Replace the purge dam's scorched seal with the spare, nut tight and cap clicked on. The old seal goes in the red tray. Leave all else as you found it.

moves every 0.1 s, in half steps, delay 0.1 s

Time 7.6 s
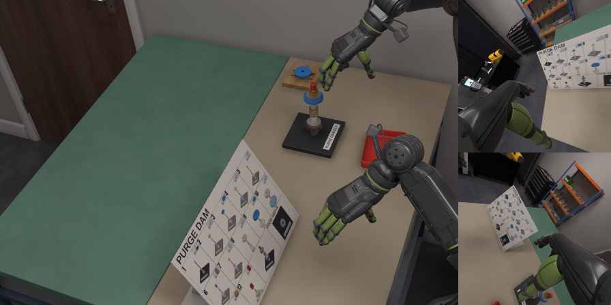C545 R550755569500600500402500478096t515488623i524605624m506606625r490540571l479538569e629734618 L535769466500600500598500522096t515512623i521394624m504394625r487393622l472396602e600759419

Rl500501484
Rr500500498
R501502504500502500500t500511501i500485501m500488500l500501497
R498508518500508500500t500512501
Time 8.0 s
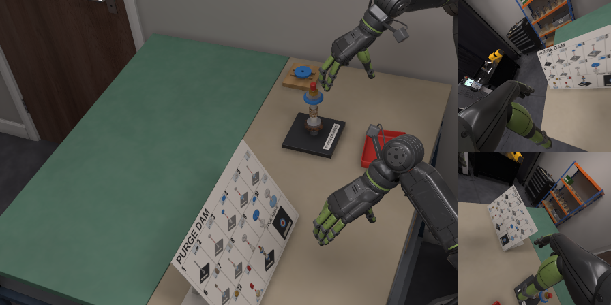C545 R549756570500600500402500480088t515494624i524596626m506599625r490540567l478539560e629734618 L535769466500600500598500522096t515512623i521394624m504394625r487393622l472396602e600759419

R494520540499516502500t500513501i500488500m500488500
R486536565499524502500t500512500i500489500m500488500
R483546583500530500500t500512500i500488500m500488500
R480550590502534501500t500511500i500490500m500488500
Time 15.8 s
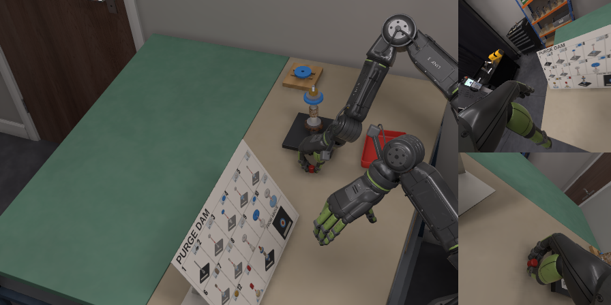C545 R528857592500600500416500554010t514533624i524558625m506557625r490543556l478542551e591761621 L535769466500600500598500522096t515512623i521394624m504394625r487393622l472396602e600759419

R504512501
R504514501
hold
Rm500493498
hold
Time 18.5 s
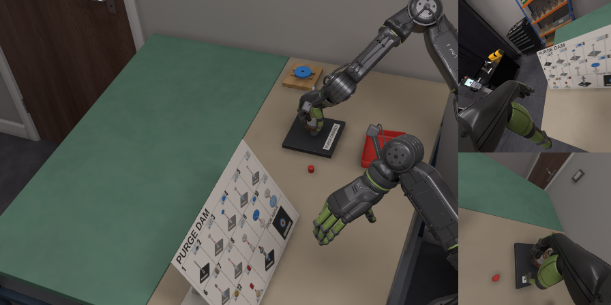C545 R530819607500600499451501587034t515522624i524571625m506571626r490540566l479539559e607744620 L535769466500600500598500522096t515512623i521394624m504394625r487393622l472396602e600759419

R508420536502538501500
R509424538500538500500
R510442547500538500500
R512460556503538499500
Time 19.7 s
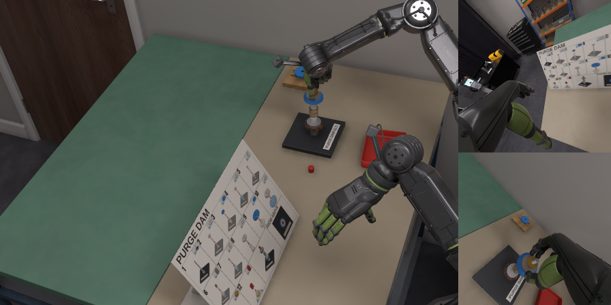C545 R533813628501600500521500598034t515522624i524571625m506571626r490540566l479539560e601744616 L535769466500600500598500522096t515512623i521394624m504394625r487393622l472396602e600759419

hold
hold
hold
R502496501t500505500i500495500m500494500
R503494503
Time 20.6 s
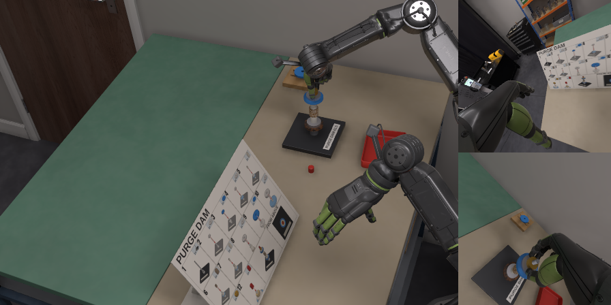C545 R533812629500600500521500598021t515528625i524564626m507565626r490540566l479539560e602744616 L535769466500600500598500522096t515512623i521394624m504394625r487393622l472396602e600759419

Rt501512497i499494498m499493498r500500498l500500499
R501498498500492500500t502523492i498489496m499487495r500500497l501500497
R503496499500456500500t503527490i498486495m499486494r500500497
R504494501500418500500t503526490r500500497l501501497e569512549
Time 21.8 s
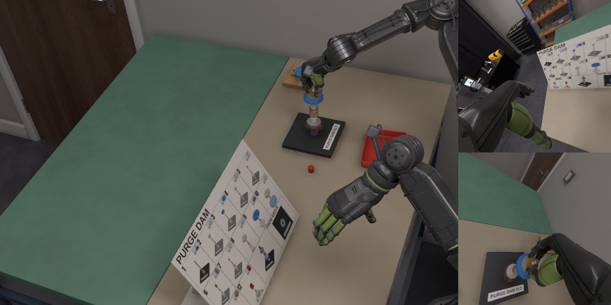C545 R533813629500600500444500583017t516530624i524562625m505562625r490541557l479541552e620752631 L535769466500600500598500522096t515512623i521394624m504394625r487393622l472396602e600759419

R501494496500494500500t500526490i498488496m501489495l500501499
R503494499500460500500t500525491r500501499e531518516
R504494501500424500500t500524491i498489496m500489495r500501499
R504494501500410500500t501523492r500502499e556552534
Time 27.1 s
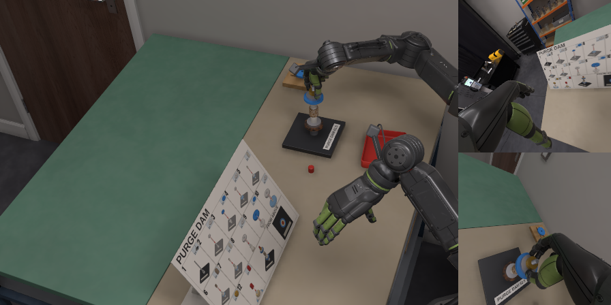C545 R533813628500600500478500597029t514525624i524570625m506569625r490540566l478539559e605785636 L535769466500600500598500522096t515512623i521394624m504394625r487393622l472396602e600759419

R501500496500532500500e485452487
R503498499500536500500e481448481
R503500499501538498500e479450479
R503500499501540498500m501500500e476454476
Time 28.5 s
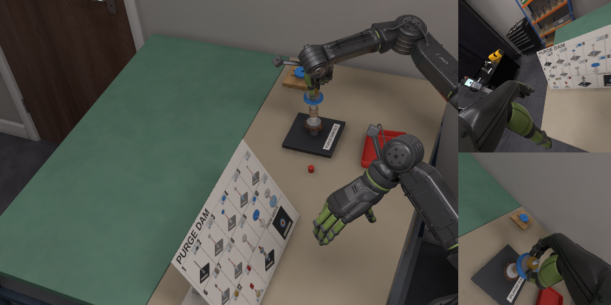C545 R533812629500600500521500598028t515526624i524570625m506569625r490540566l478539559e600770630 L535769466500600500598500522096t515512623i521394624m504394625r487393622l472396602e600759419

Rt500501500i500498500
Rt501509498i499494499m500496499r500500499l501500499
R503498499500498500500t502517496i499491498m500492498r500500497l501500497
R503498499500482500500t502520494i499491498m500491497
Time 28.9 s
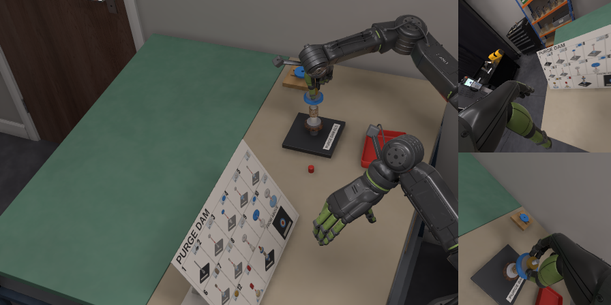C545 R533812629500600500519500598025t515527624i523566625m506569625r490540564l479539557e600770630 L535769466500600500598500522096t515512623i521394624m504394625r487393622l472396602e600759419

R503498499499442502500t502518494i499493498m500492497r500500497l501500497
R504498499499410502500t501518494m500491497r500500497e558566543
R504498499499396502500t501519494i499492498l500500498
R504498501501394503500t501519494r500500497l500500498
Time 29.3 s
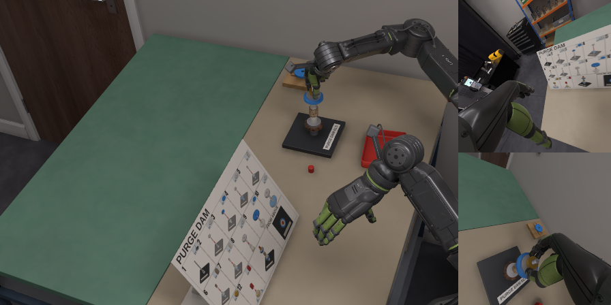C545 R533812629500600499464501593025t516528624i523567625m506569625r490540561l479539555e610782638 L535769466500600500598500522096t515512623i521394624m504394625r487393622l472396602e600759419

R503498499501394503500l500500498
R503498499499394502500r500501497l500501498
R503498499499394502500
R504498499499394502500
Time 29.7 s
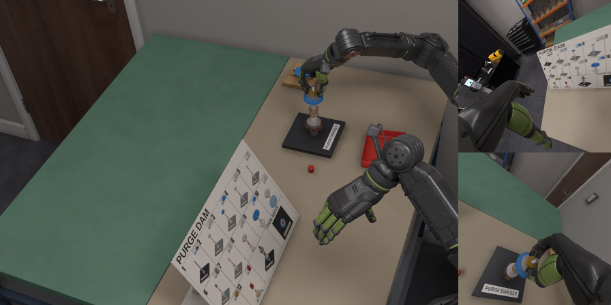C545 R533812629500600500408500540025t517528624i524567625m506569625r490541558l479540552e621797642 L535769466500600500598500522096t515512623i521394624m504394625r487393622l472396602e600759419

R505498497500394500500r499501499l500501499
R505498497500394500500
R503498497499394502500
R505498497497394501500r500501499l500501499
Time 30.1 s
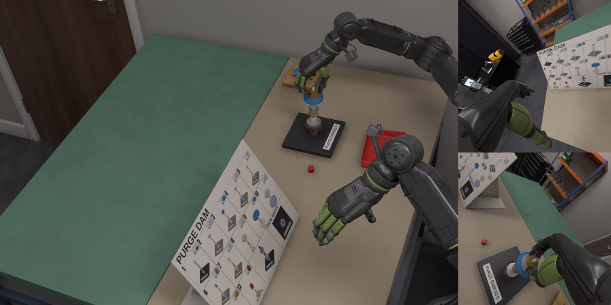C545 R533812629500600500407500463025t516529624i524568626m506570625r490542557l478541552e622797642 L535769466500600500598500522096t515512623i521394624m504394625r487393622l472396602e600759418

R506498495498392499500
R506498495500392500500
R505498497500394500500
R505498497500394500500e404424453
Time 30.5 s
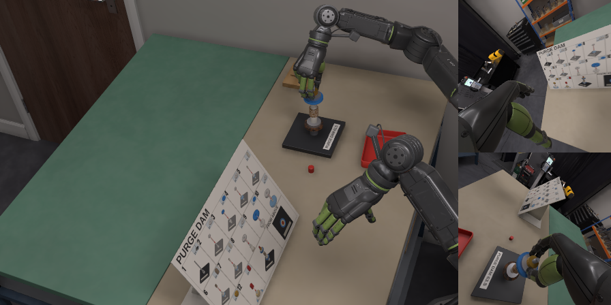C545 R533812629499600500470500405025t515530624i524568626m506571626r490542556l478542551e610784638 L535769466500600500598500522096t515512623i521394624m504394625r487393622l472396602e600759418

R507498498501392498500
R508498496501410498500
R508498496501450498500
R507498498
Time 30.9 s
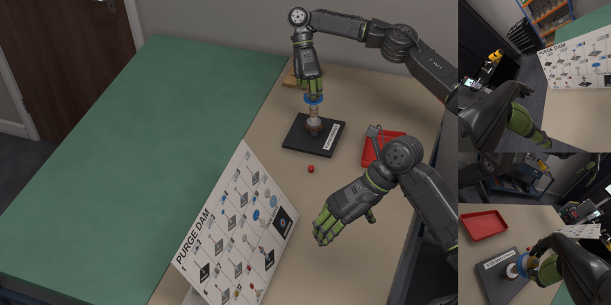C545 R532812629500600499521499402025t515529624i524567625m505570626r490542556l478542551e593775627 L535770466500600500598500522096t515512623i521394624m504394625r487393622l472396602e600759418

hold
R509498499501500498500
hold
R507498498t503517495r500501500
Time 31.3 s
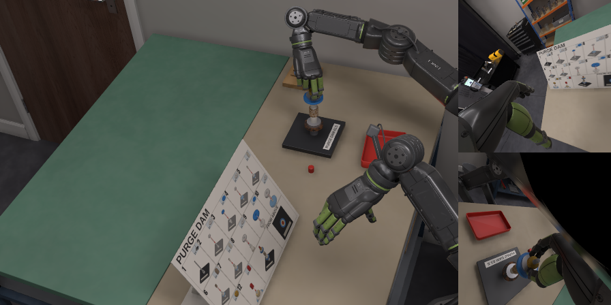C545 R533812629499600499522499402025t514529624i524567625m505570626r490542556l478542551e592775627 L535769466500600500598500522096t515512623i521394624m504394625r487393622l472396602e600759418

Rt502508498i499498499m501496498r500499502l500499501
Rt501493500i500508500m501505499r500498507l501498505
Rt501484501i500514500m501511500r500498508l501497506
Rt501482501m500512500r500499506l501498506
Rt500488500m500507500r500500504
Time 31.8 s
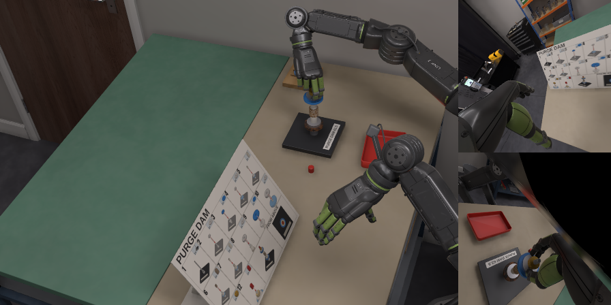C545 R533812629500600499521499402044t515519624i523578625m506578625r490540563l479539556e592775627 L535769466500600500598500522096t515512623i521394624m504394625r487393622l472396602e600759419

Rt500496500
Rl500500501
hold
hold
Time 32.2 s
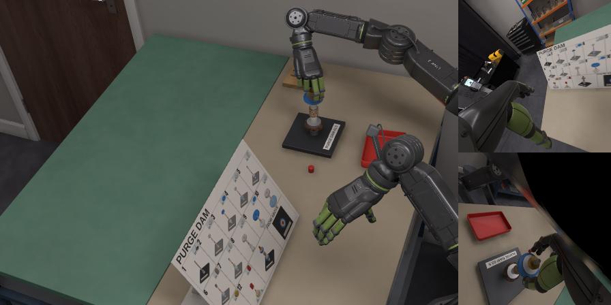C545 R533812629501600500521499402055t515512625i523581625m506582625r490540566l479539559e592775627 L535769466500600500598500522096t515512623i521394624m504394625r487393622l472396602e600759419

R505494497
R503484499
R503474497e489476488
R502464494e490458478
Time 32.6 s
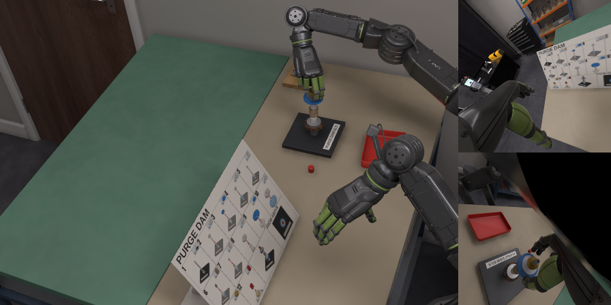C545 R533809629501600499521499402055t515512625i523581625m506582625r490540566l479539559e591773626 L535769466500600500598500522096t515512623i521394624m504394625r487393622l472396602e600759419

R504458495e493454475
R505468497
hold
R504498499
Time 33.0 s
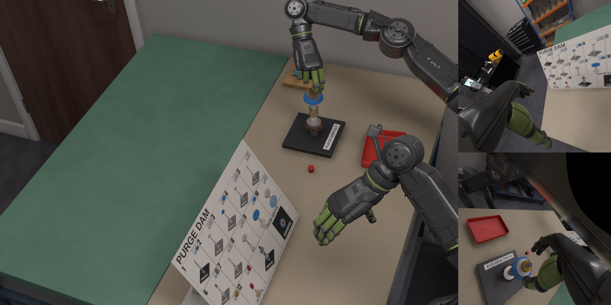C545 R533804628500600500521500402055t515512625i523581625m506582625r490540566l479539559e590767623 L535769466500600500598500522096t515512623i521394624m504394625r487393622l472396602e600759418

hold
hold
hold
hold
hold
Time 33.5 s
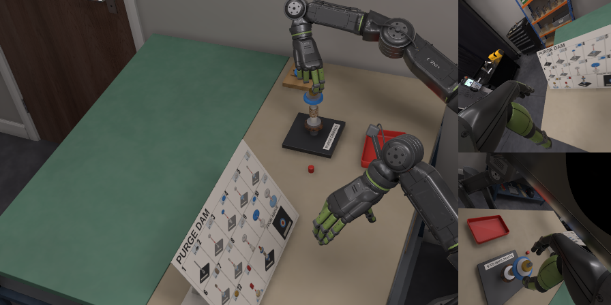C545 R533804629501600500521500402055t515512625i523581625m506582625r490540566l479539559e591767623 L535769466500600500598500522096t515512623i521394624m504394625r487393622l472396602e600759419

R503498497501500503500t500511500i500490500m500489500
R503498497501508503500t500506500i500498500m500498500r500500499
R505498497500544500500t500503500i500497500m500497500r500499500e550522543
R507498498501584498500t500504500i500495500m500495500r500499500e584554572
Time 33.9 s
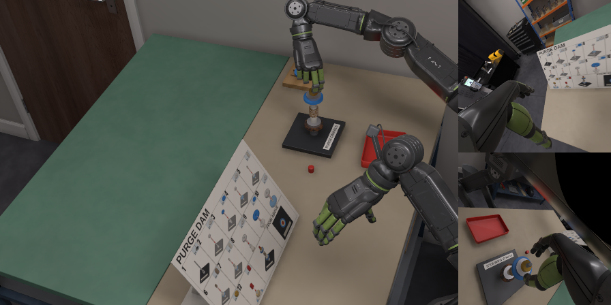C545 R533804628500600500508500400044t515518625i524577625m506578625r490540566l479539559e596768627 L535769466500600500598500522096t515512623i521394624m504394625r487393622l472396602e600759419

R506496500501602498500t500504500i500495500m500495500r500500501e598580570
R504494499500606500500t500505500i500496500m500495500
R503494499499608502500t500508498i500496499m500496499r500501499l500501500
R501494496499608502500t500501500i500499500m500499500r500500499
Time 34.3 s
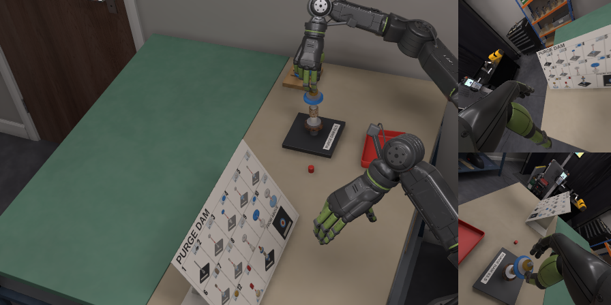C545 R534804629501600501436501423032t515524624i523571625m506571625r490540566l478539559e614786640 L535769466500600500598500522096t515512623i521394624m504394625r487393622l472396602e600759419

R501494496500606500500l500500501
R503496499501606498500
R503498499500606500500
R503498499500608500500
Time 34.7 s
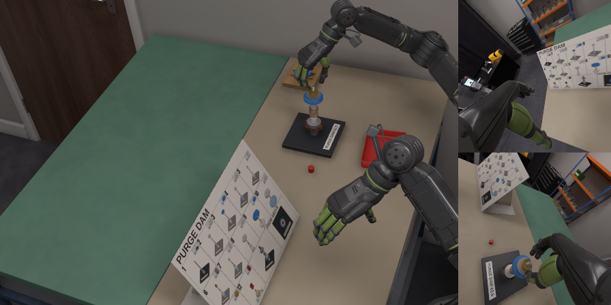C545 R533804629501600501402501482033t515523625i524571625m506571625r490540566l478539560e621795642 L535769466500600500598500522096t515512623i521394624m504394625r487393622l472396602e600759418

R503498499498606499500
R501496496500606500500
R501498496501606498500
R501498498501606498500
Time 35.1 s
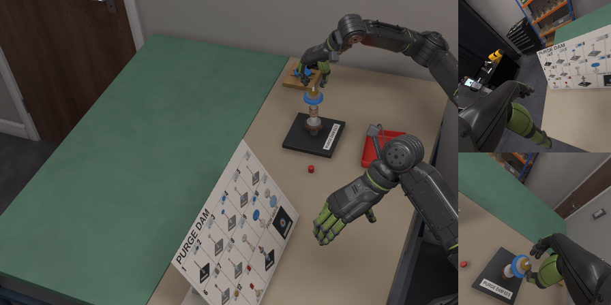C545 R533804628500600500418500558033t515523625i524571625m506571625r490540566l478539560e616789641 L535769466500600500598500522096t515512623i521394624m504394625r487393622l472396602e600759419

R503498499499606497500
R503500497499604497500e437426466
R501500496501588496500e451420464
R503494499501572498500e464418461
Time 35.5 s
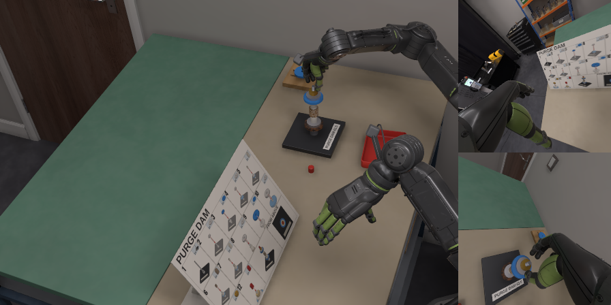C545 R533804628500600500488500599033t515523625i524571625m506571625r490540566l478539560e605774634 L535769466500600500598500522096t515512623i521394624m504394625r487393622l472396602e600759419

R504496499501564498500e468428461
R504494499500546500500e476450469
R503496499500522500500
hold
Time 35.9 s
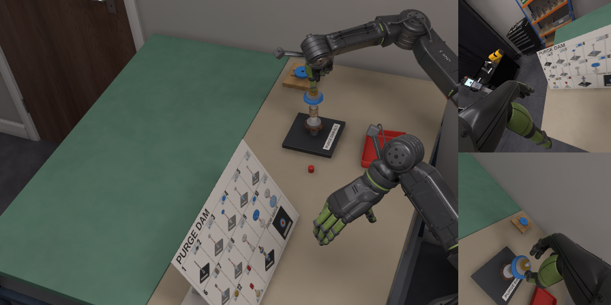C545 R533804628500600500521500598033t515523625i524571625m506571625r490540566l478539560e600763628 L535769466500600500598500522096t515512623i521394624m504394625r487393622l472396602e600759419

hold
hold
R501504496
R501514496
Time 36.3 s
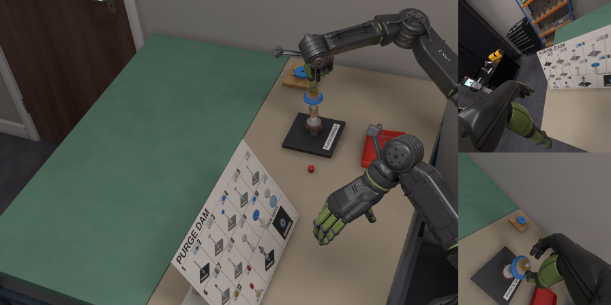C545 R533805629500600500522500598033t515523625i524571625m506571625r490540566l478539560e600764628 L535769466500600500598500522096t515512623i521394624m504394625r487393622l472396602e600759419

R501526496
R503534499e496526507
R503528499
R503520499
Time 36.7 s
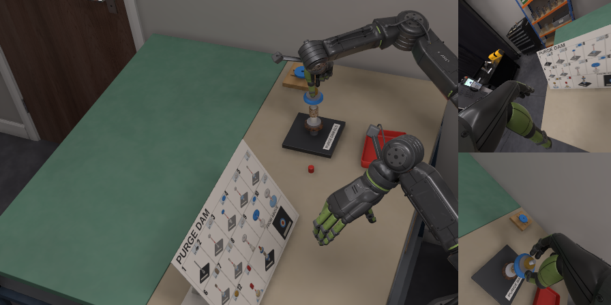C545 R533811628500600500522500598033t515523625i524571625m506571625r490540566l478539560e600768630 L535769466500600500598500522096t515512623i521394624m504394625r487393622l472396602e600759419

hold
hold
R503502499
hold
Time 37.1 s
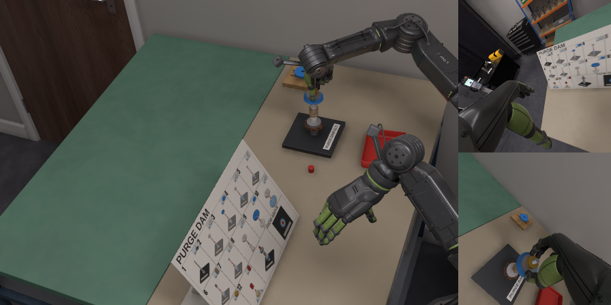C545 R533812628500600500522500598033t515523625i524571625m506571625r490540566l478539560e600768630 L535769466500600500598500522096t515512623i521394624m504394625r487393622l472396602e600759419

hold
R503500499t500506500i500495500m500497501
R501500498
R501500498500498500500t500501500i500494500m500496501
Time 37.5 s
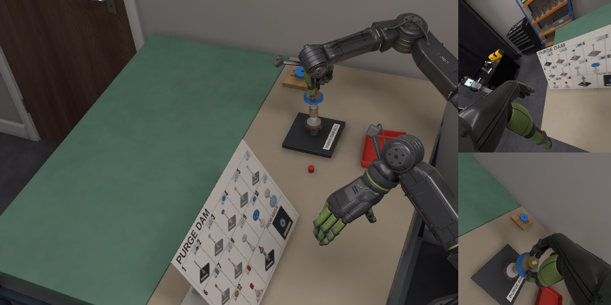C545 R533812628500600500522500598026t515527625i524567626m506568625r490540566l478539560e599768630 L535769466500600500598500522096t515512623i521394624m504394625r487393622l472396602e600759419

Ri500494500m500496501
Ri500499499m500495500
R501502496498490499500i500500499m500495500
R501502496497454501500m500495500e528534525
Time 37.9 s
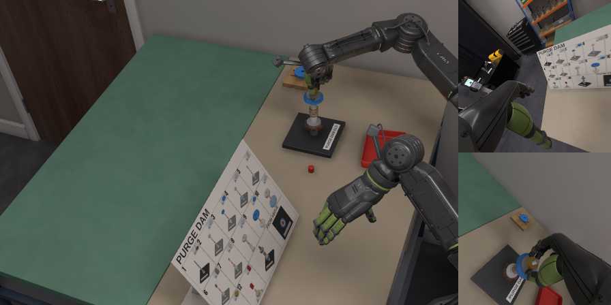C545 R533812629501600500514500599025t515525625i524567625m506564625r490540566l478539560e600768630 L535769466500600500598500522096t515512623i521394624m504394625r487393622l472396602e600759419

R503500497497416501500t500506499i500496500m500499500l501500499e553570546
R503500499499398502500t501514496i499491498m500496498r500501498l501501498
R501500498499394502500t502521494i498487497m500493497r500500497l501500497
R501500496499392502500t502521493i498487496m500492496r500500497l501500497
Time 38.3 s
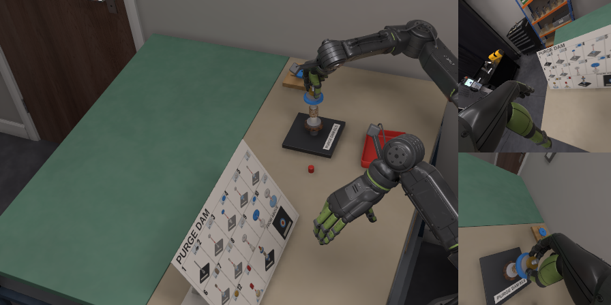C545 R533812629501600500452501588021t515529624i524567626m506562624r490541564l479539558e612784639 L535769466500600500598500522096t515512623i521394624m504394625r487393622l472396602e600759419

R503500497499392502500m500493497r500500497
R503500497499392502500t501519494r500500497l500500498
R503500497499392502500r500500497l500500498
R503500497499392502500
